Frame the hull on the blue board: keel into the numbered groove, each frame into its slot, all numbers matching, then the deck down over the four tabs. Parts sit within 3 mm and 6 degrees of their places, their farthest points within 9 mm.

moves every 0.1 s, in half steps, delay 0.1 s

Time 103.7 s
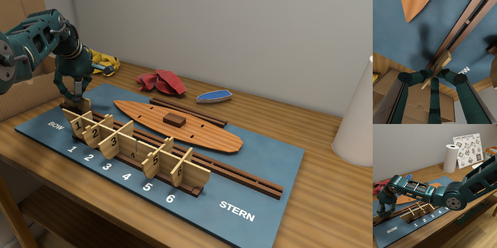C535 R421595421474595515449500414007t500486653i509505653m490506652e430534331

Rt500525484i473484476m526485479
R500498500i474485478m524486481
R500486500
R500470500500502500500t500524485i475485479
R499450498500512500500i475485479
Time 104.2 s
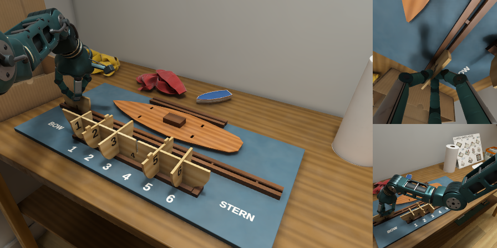C535 R421594421474595516449500414001t500488652i506503651m494503650e430534331

R497436499500524500500
R497434499500538500500
R500440496500550500500
R515454481497550499500i476485479
R533468463495546498500i476484479m523486481
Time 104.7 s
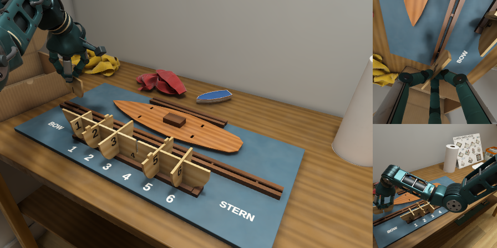C535 R421578420479595523427501431001t500488652i506503651m494503650e428534330

R554480442495546498500i476484479m523486481
R568486426495546498500t500525485i476484480
R576490420494548496500i476484480
R577494417494548496500i476484480
R574498419496548497500i476484480
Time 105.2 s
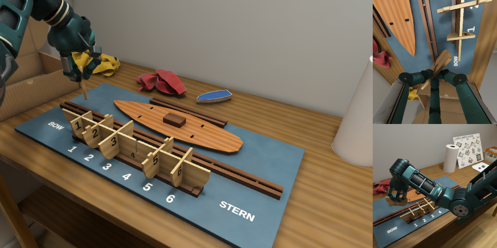C535 R436572404492596526405500470001t500488652i506504651m494503650e429539322

R575502421498548496500i476484480
R576504420498548496500i477484480m523486482
R576504420499548498500i477484480m523486482
R576502420501548497500i477483480m523486482
R575502421503546496500i477483480m523486481
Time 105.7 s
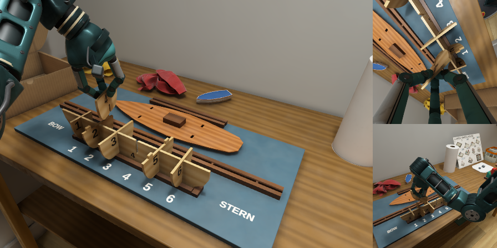C535 R457572382506596526401502516001t500488652i506504651m494503650e434544310

R566504427505544497500t501525484i477483480m523486481
R557506439505538497500i477483480m523486481
R537516462501524497500i477483480m523486482
R516524483499510498500i477483480m523485482
R504518496t501525484i478483480m522485482
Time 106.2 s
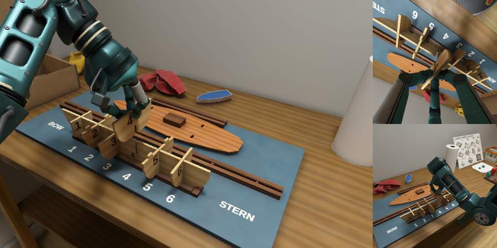C535 R474574365517595526413502550001t500488652i506504651m494503650e436546300

Rt501525484i478483480m522485481
Rt501525484i478483480m522485481
Rt501525484i478482480m522485481
R500500500t501525484i478482481m522485482
R500506500502500499500t501525484i478482481m522485482
R497512499504500498500t501525484i478482481m522485482
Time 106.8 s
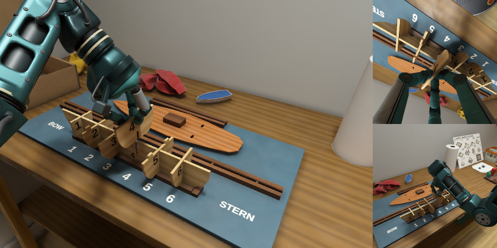C535 R475576364518595525414503551001t500488652i506504651m494503650e436547299

R497516499t501525484i478482481m522485482
R500520500503500501500t501526484i478482481m522485482
R500526500t501526484i478482481m522485482
R500530500500500500500t501526483i478482480m522485482
R500532500t501526483i478482480m522485482
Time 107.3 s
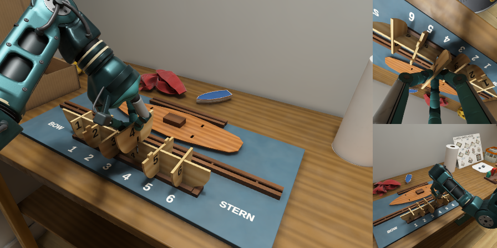C535 R474581364518594527414502551001t500488652i506504651m494503650e436547296

R500532500t501526483i479482480m522485482
R500528500t501526483i479482480m522485482
R500524500t501526483i479482480m521485482
R500516500t501526484i479482481m521485483
Rt501526484i479482481m521485483
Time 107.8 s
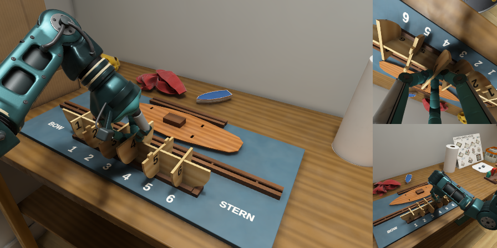C535 R474588364519594528414502551001t500488652i506504651m494503650e435547294

Rt501526484i479482481m521485483
Rt501526484i479481481m521485483
Rt501520489i483487487m516489488
R500506500t500507496i494495496m506496496
R502502499t500499500i501500500m499500500
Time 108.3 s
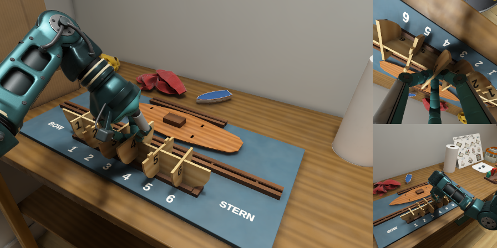C535 R474588364519594528414502551001t500488652i506504651m494504650e435547294

R503500501t500499500
Rt500499500i501501500m499501500
Rt500498500i502501500m498501500
Rt500498500i502501500m498501500
Rt500498500i503501500m498501500
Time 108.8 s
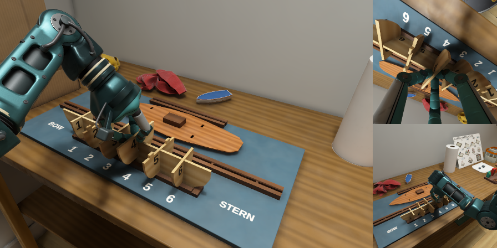C535 R474588364518594527414502551006t500485652i508505652m492505651e435547295

Rt500498500m498501500
hold
R500498500
R500486500i499500500
R500476500500498500500i502501500m498501501
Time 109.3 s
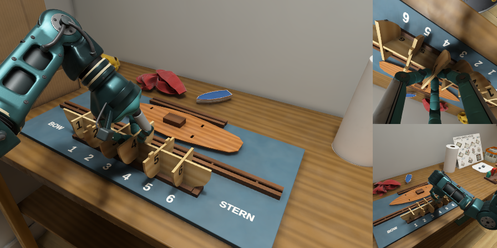C535 R474587364518595527414502551011t500483652i511506652m490506651e435547294

R500472500497492499500t500501500i503502500m497502501
R502476499493484499500t500502501i499500501m499500502
R503486501486472498500t500504500i498499501m502499501
R504496503483460497500t500504501
R504500503481454498500t500505500i496498500m504498500
